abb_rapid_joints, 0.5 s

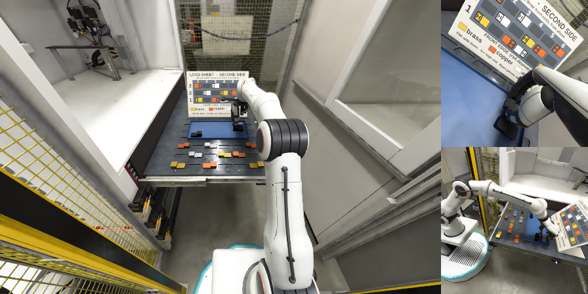R joints -3 36 63 -14 49 -11, 849 62 52, 2 0 -100, 100 3 2, 34, tips 21 39 176, 34 94 178, 9 94 177, -14 58 94, -31 55 85. Torso joints 277. Base. Head 0 42. Camera 26 157 562, 74 0 -67, 0 -100 0
MoveAbsJ [-3.1,36.1,63.5,-14.1,49.3,-10.9], vmax, fine, tool0;
g_MoveTo 33.7;
Set_thumb [21.2,39.2,176.1];
Set_index [33.8,94.3,178.0];
Set_middle [8.9,94.0,177.4];
Set_ring [-14.3,57.5,94.0];
Set_little [-30.5,55.4,84.7];
Set_torso [276.8];
Set_base [0.0,0.0,0.0];
Set_head [0.1,41.9];

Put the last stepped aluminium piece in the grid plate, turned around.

MoveAbsJ [-3.2,36.2,64.1,-13.9,48.4,-10.5], vmax, fine, tool0;
g_MoveTo 34.6;
Set_thumb [21.2,37.7,177.0];
Set_middle [8.9,93.4,177.3];
Set_ring [-14.3,57.5,94.2];
Set_little [-29.9,55.5,84.1];
Set_base [-0.1,0.0,0.0];
